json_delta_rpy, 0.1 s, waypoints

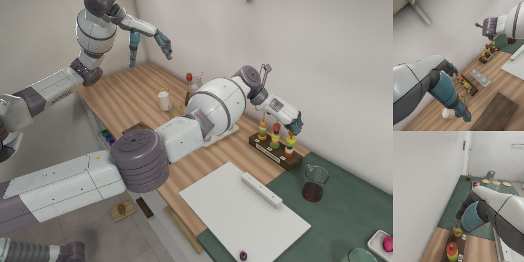R 1091 -82 172, 46 11 -88, 25 -97 1, 0, tips 23 45 153, 24 71 155, 9 54 93. L 687 274 399, 0 0 -100, -100 0 0, 119, tips 22 14 152, 30 -130 154, 6 -130 154. Base. Camera 584 -700 756, 19 78 -60, 94 -32 -11

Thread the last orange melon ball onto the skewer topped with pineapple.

{"right": {"position": {"x": 0.6, "y": -0.6, "z": -30.0}, "rotation": {"roll": 0.1, "pitch": 0.7, "yaw": 0.0}, "grip": 0.01, "thumb": {"thumb_x": -3.9, "thumb_y": 0.2, "thumb_z": 0.1}, "index": {"index_x": -0.1, "index_y": -0.4, "index_z": 0.4}, "middle": {"middle_x": -0.1, "middle_y": 0.0, "middle_z": 0.8}}, "left": {"position": {"x": 1.5, "y": -0.2, "z": -0.6}, "rotation": {"roll": 0.0, "pitch": 0.1, "yaw": 0.0}}, "base": {"forward": 0.1, "left": 0.1, "turn_left": 0.0}}
